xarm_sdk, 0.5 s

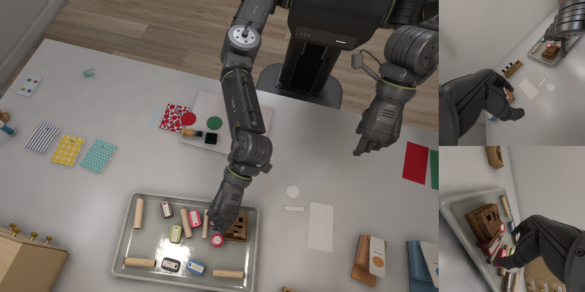R 784 -164 63, 24 -48 -84, 94 32 9, 35, tips 12 7 105, 13 72 105, 5 37 63, -8 34 55, -17 33 50. L 577 91 223, 0 0 -100, -100 0 0, 26, tips 13 -13 105, 13 -66 105, 5 -37 63, -8 -34 55, -18 -33 50. Camera 921 -96 797, -39 -14 -91, -30 95 -2
right.set_servo_cartesian([783.7, -164.5, 63.5, 173.9, 32.0, 105.2])
right.set_gripper_position(364)
right.move_thumb(12.2, 7.0, 104.8)
right.move_index(12.5, 71.5, 105.5)
right.move_middle(4.8, 36.8, 62.6)
right.move_ring(-8.3, 33.9, 55.5)
right.move_little(-17.5, 32.8, 49.7)
left.set_servo_cartesian([577.2, 91.1, 223.1, 179.9, 0.0, -90.0])
left.set_gripper_position(272)
left.move_thumb(12.7, -12.7, 104.6)
left.move_index(13.0, -65.8, 105.3)
left.move_middle(5.0, -36.5, 62.9)
left.move_ring(-8.5, -33.8, 55.1)
left.move_little(-18.1, -33.2, 49.9)

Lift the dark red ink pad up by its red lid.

right.set_servo_cartesian([781.4, -166.0, 28.9, 174.0, 32.1, 104.8])
right.set_gripper_position(366)
right.move_thumb(12.3, 6.8, 104.8)
right.move_index(12.5, 71.7, 105.5)
right.move_middle(4.8, 36.8, 62.7)
right.move_ring(-8.4, 34.0, 55.6)
right.move_little(-17.9, 32.5, 49.8)
left.set_servo_cartesian([577.2, 91.1, 223.0, 179.9, 0.0, -90.0])
left.set_gripper_position(277)
left.move_thumb(12.8, -12.4, 104.6)
left.move_index(13.0, -66.0, 105.3)
left.move_middle(5.0, -35.8, 62.3)
left.move_ring(-8.5, -33.8, 54.9)
left.move_little(-17.9, -33.3, 50.0)
